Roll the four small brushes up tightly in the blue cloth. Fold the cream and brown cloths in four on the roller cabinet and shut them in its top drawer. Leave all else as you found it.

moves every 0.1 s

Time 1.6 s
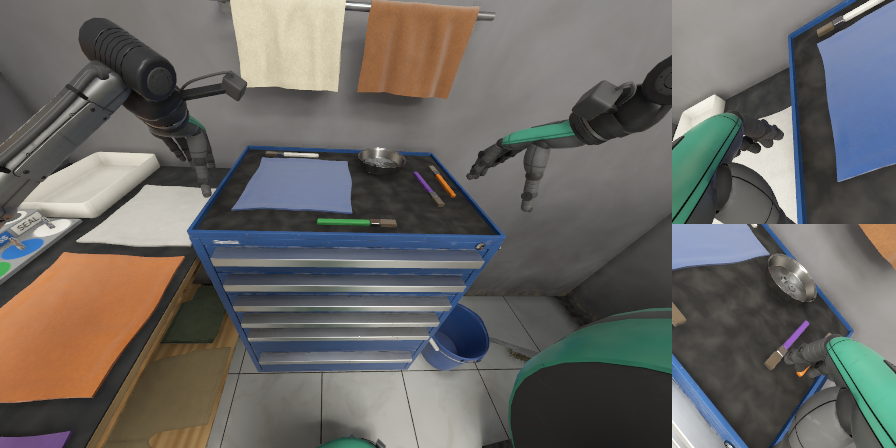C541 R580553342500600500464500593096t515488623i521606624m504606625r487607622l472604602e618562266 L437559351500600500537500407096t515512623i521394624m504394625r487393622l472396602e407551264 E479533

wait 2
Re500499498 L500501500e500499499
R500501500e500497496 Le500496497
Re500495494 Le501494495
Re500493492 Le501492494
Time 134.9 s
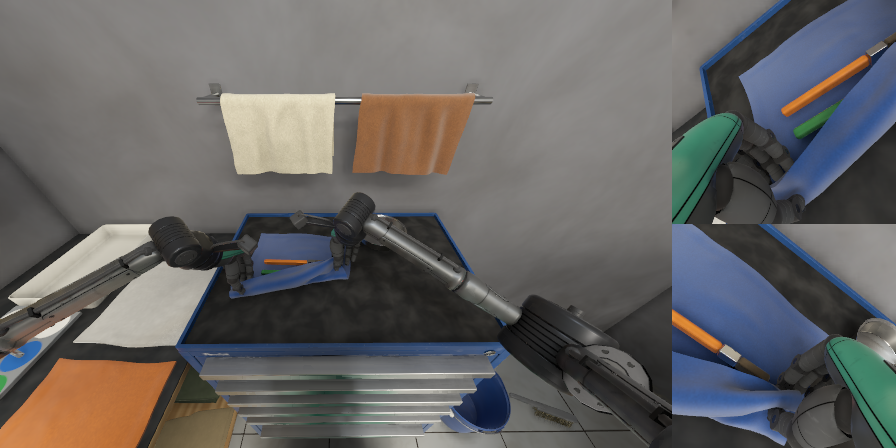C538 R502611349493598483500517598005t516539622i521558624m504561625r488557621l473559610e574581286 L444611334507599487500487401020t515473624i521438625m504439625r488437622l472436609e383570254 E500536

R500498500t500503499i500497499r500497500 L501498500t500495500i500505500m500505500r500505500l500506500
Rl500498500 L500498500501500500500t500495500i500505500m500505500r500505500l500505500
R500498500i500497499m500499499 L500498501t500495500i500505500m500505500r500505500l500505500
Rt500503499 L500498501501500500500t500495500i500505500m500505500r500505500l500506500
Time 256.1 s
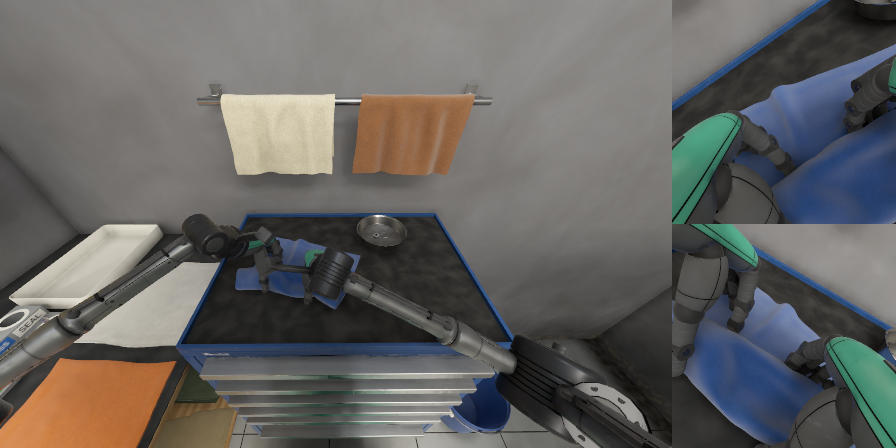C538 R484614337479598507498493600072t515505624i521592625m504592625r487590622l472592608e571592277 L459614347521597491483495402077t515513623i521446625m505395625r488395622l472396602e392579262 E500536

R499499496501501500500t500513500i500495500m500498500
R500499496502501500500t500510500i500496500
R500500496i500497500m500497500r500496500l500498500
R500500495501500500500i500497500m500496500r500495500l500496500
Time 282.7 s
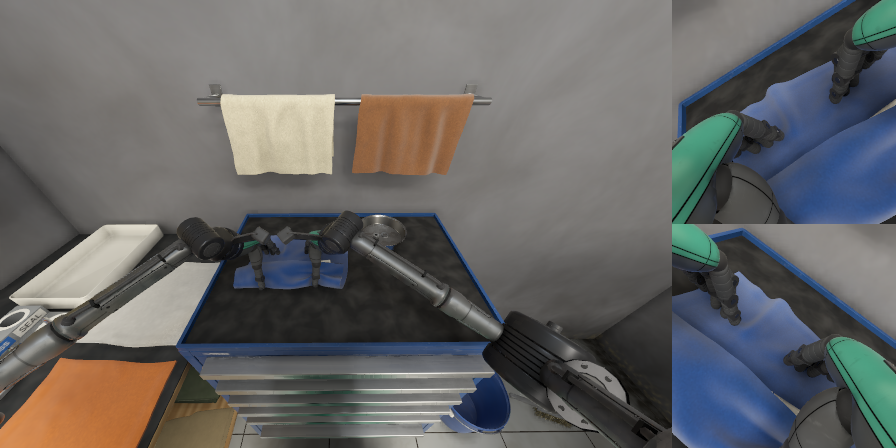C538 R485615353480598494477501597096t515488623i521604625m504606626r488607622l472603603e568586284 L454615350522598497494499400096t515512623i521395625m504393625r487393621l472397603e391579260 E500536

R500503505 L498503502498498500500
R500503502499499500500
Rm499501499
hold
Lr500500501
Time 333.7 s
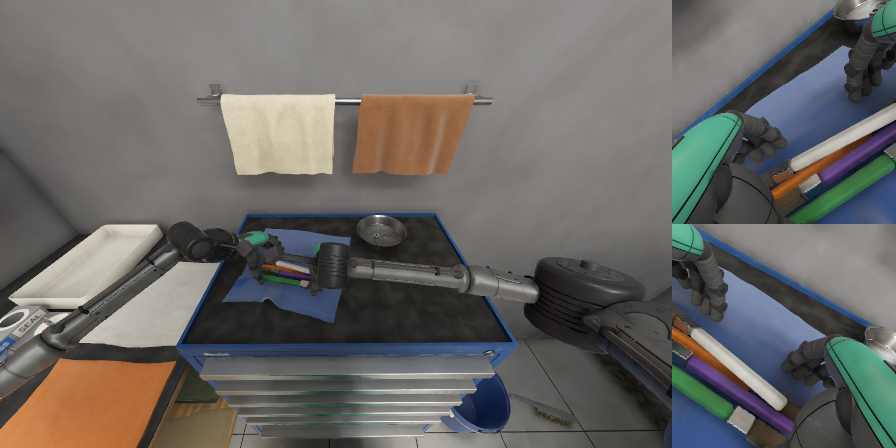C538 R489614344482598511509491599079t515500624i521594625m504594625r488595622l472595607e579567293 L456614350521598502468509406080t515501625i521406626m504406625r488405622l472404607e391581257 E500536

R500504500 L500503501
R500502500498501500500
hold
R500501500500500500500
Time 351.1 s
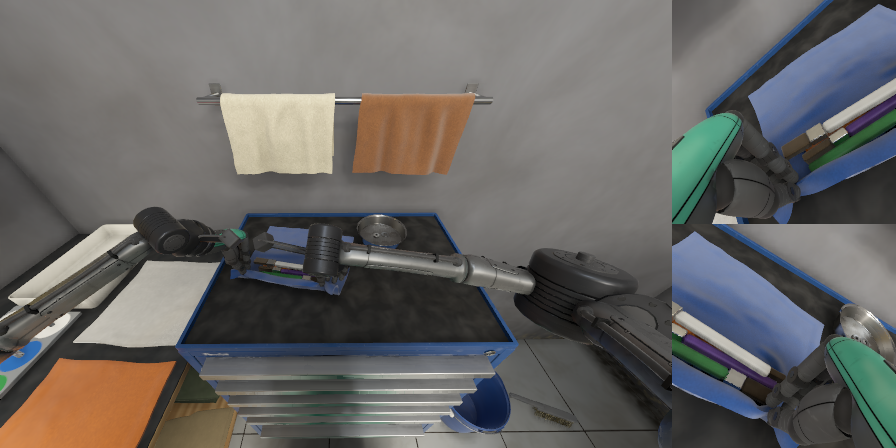C538 R493606335492600501519501598000t514537625i523550626m504551625r487547622l472549610e576564295 L443606343508600498481499402000t514462626i519448626m503449625r488453622l472451610e384574253 E500536

R502497508 L502497507
R502497509e501493502 L502498508
R501498509e501495501 L502498508
R501498508e501497501 L501498508
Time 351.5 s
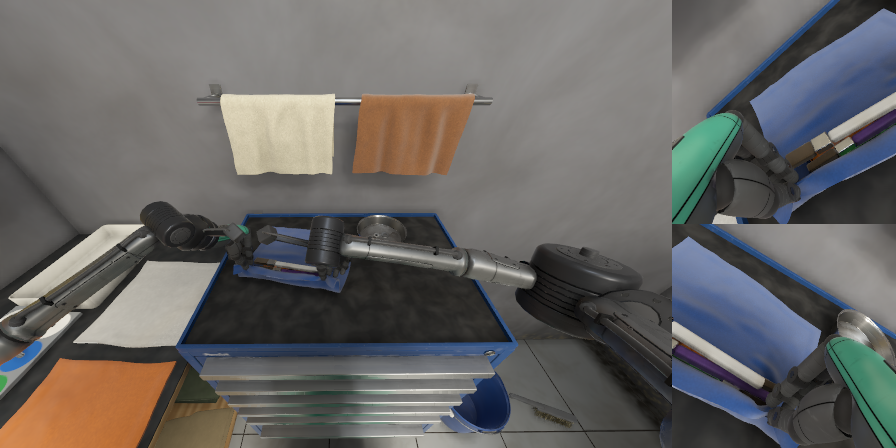C538 R494605339492600501519501598000t514537625i523550626m504551625r487547622l472549610e576563295 L444605346508600498481499402000t514462626i519448626m503449625r488453622l472451610e386576256 E500536

R501499504
hold
R500499500
hold
L500500500
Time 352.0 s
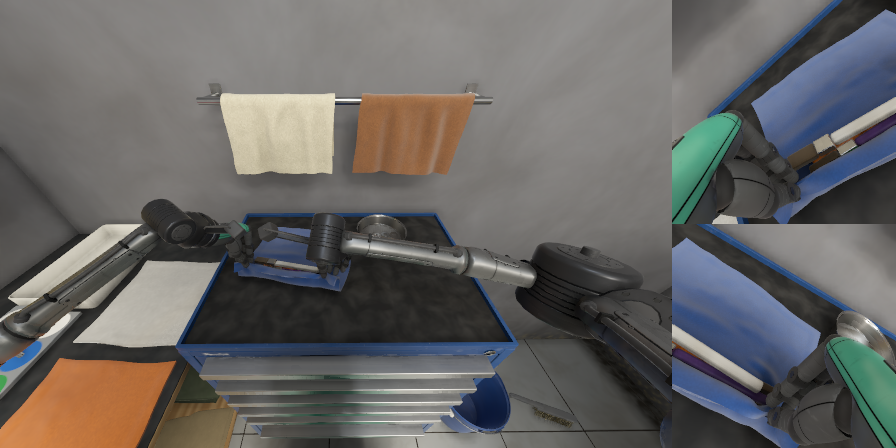C538 R494605340492600501519501598000t514537625i522550626m504551625r487547622l472549610e576563295 L444605347508600498481499402000t514462626i519448626m503449625r488453622l472451610e387576256 E500536

R500500501 L501500502
R500501504499500501500 L502500504499500500500
R501501506498500501500 L502501505498500500500
R501501506497500501500 L502501506497500501500
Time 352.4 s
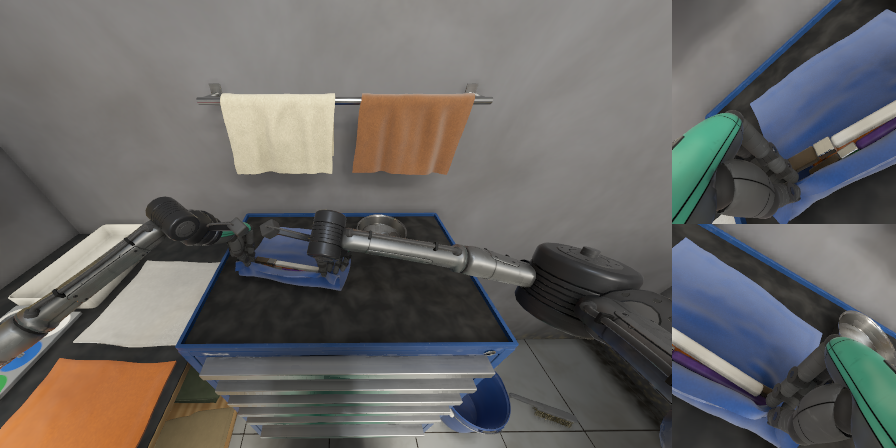C538 R494605341491600499519503598000t514537625i522550626m504551625r487547622l472549610e576563295 L444605348508600496481497402000t514462626i519448626m503449625r488453622l472451610e388576258 E500536

R501501506497500500500 L502501506497500501500
R501501506497500500500 L502500506497500501500
R501501506498500500500 L502501506498500500500
R501501506498500501500 L502500506498500500500
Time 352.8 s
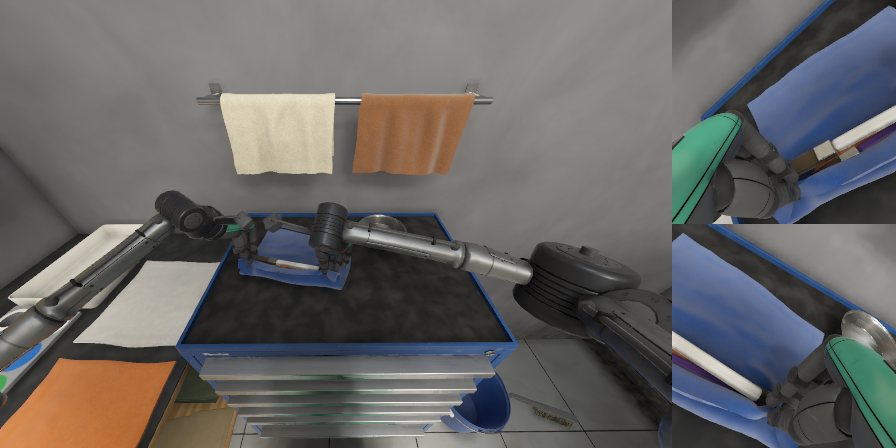C538 R494606343490599495519507598000t514537625i522550626m504551625r487547622l472549610e576562296 L445606351507599492481494402000t514462626i519448626m503449625r488453622l472451610e391577262 E500536

R501501506497500501500 L502501506497500500500
R501501506497500501500 L502501506497500501500
R500500505 L502501505
L501500502
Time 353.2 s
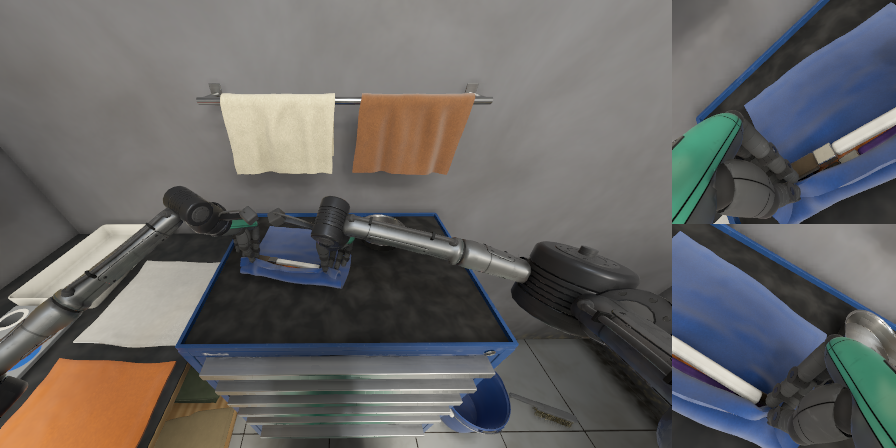C538 R494606346489599492519510598000t514537625i522550626m504551625r487547622l472549610e575563296 L446606353506599489481490402000t514462626i519448626m503449625r488453622l472451610e393577265 E500536

L500499500500500500500
hold
hold
hold
R501500502498500500500 L501500502499500500500
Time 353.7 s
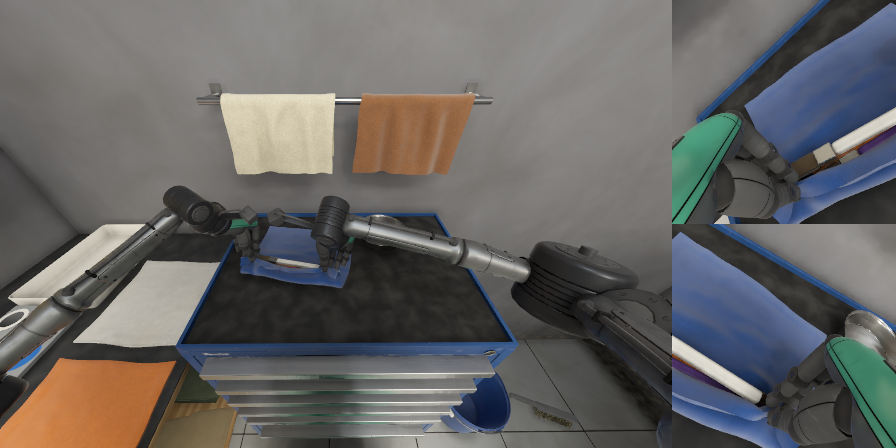C538 R494606346489599492519510598000t514537625i522550626m504551625r487547622l472549610e575562296 L446606353506599489481490402000t514462626i519448626m503449625r488453622l472451610e393577265 E500536

R501500504497500500500 L501500504497500500500
R501500505497500500500 L501499505497500500500
R501500505497500501500 L501499505497500501500
R501499505497499501500 L501499505497500501500
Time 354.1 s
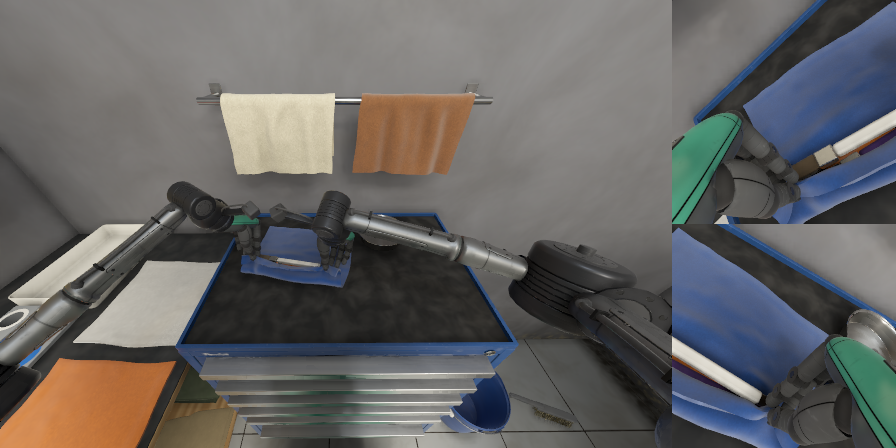C538 R495606347489599488519514597000t514537625i522550626m504551625r487547622l472549610e574562296 L446606354506599485481486403000t514463626i519448626m503449625r488453622l472451610e395577268 E500536

R501499505497499501500 L502500505497500501500
R501499505497500500500 L501500505497500501500
R501500505497500500500 L501500505497500501500
R501499505497500501500 L501499505497500500500
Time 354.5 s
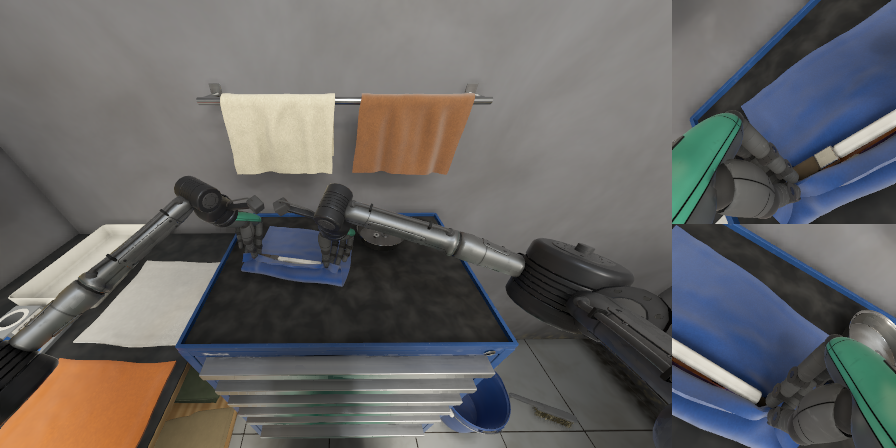C538 R495606349488598484518518597000t514537625i522550626m504551625r487547622l472549610e573562296 L447606356505598481481482403000t514463626i519448626m503449625r488453622l472451610e398577272 E500536

R501499505497500501500 L501499504497500500500
L501499503
hold
hold
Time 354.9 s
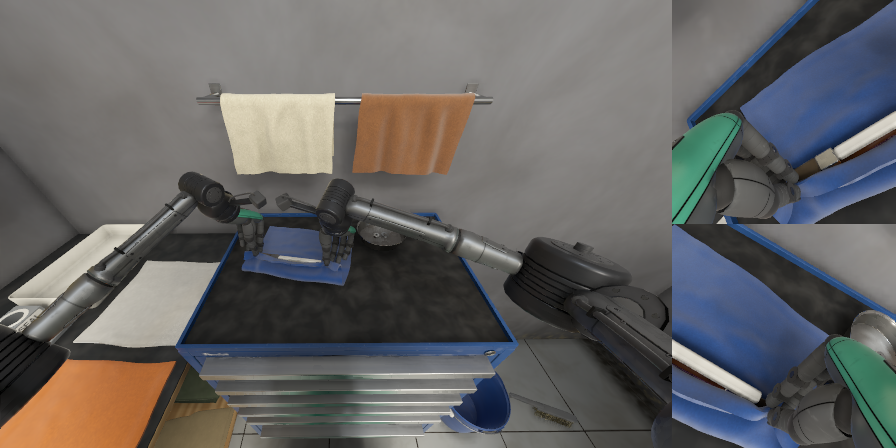C538 R495606350487597481518521596000t514537625i522550626m504551625r487547622l472549610e573562297 L447606357505597478481479404000t514463626i519448626m503449625r488453622l472451610e399576274 E500536

hold
R500501501 L500501500
R501502502 L500502501
R501503503 L500503502
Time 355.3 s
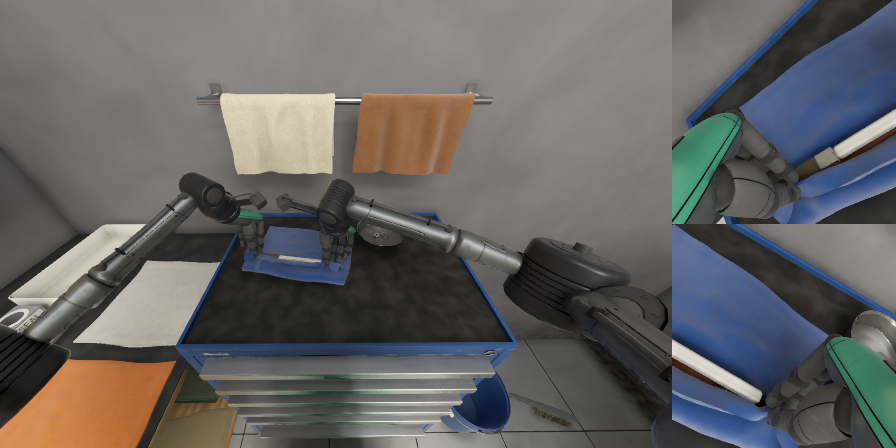C538 R495606351487597481518521596000t514537625i522550626m504551625r487547622l472549610e573562297 L447606358505597478481479404000t514463626i519448626m503449625r488453622l472451610e400576274 E500536

R501503503500501499500 L500503502
hold
hold
hold
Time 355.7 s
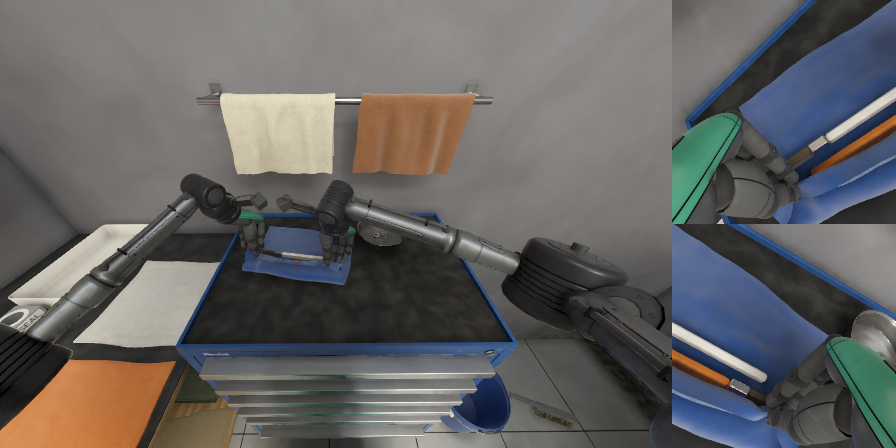C538 R496607351488597481519521596000t514537625i522550626m504551625r487547622l472549610e572562297 L447607358505597478481479404000t514463626i519448626m503449625r488453622l472451610e400576274 E500536

hold
hold
Rt503517493i498496498m500501499r499506501l499505500 Lt503483493i502507497m501499499r499494501l499495501
Rt501499498i499510500m500511500r499515501l498516501 Lt502501498i502491501m501489500r499480502l498485501
Rt501485499i499520500m500515500r499522500l499524500 Lt501516499i502481500m500484500r500479500l499477501
